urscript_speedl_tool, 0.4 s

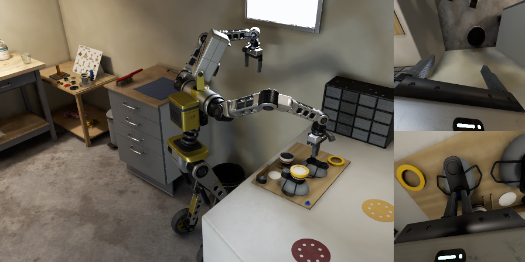R 561 1047 1538, 0 100 0, -73 0 -69, 11. L 312 788 2107, 0 100 0, -51 0 86, 110. Base. Camera 1160, -2 50 86, 100 4 0

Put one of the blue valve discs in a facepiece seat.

speedl(in_tool([0.000, 0.000, 0.035, 0.00, 0.00, 0.00]), a=5) # right
rq_move(236) # right
speedl(in_tool([0.000, 0.000, 0.000, 0.00, 0.00, 0.00]), a=5) # left
rq_move(0) # left
set_base([0.000, 0.000, 0.000])
